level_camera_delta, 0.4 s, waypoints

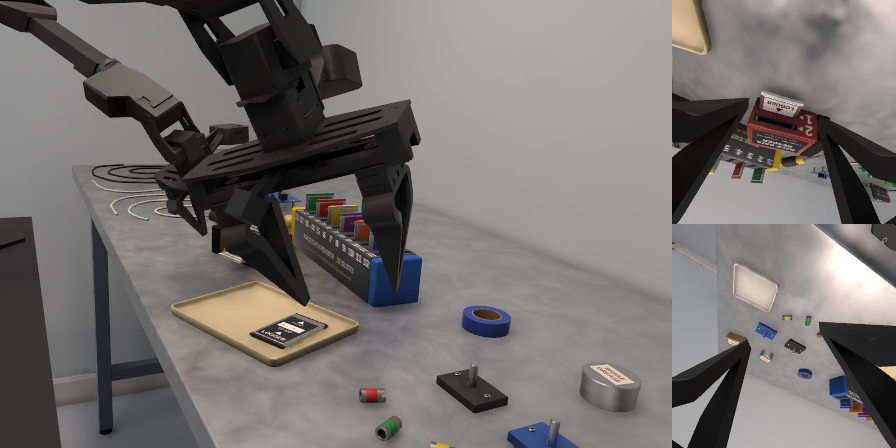R 16 141 394, 41 90 15, -87 34 35, 66. L -164 260 905, 32 88 34, -77 2 64, 66. Camera 326, 2 25 97, 100 -6 0

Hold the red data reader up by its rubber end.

R500500500 L525544525504502499500
